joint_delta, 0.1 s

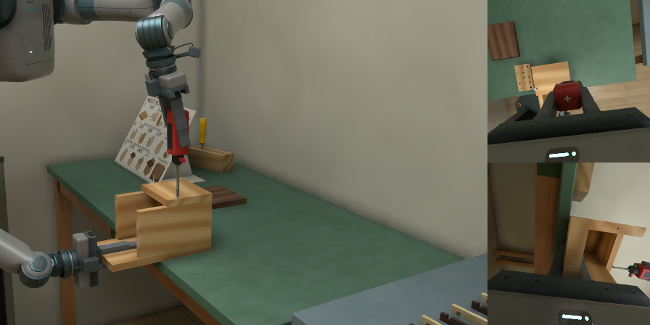R joints -19 15 -4 78 140 -46 134, 446 -195 9, 80 60 0, 0 0 100, 18. L joints 91 -16 -101 76 83 -87 131, 549 -205 304, 20 14 -97, 62 -79 1, 42. Torso joints 879. Base. Camera 813 -1563 599, -8 97 -25, 100 9 3

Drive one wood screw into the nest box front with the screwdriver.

R500500501503502497499482 L524504514510521486497489 B500500500
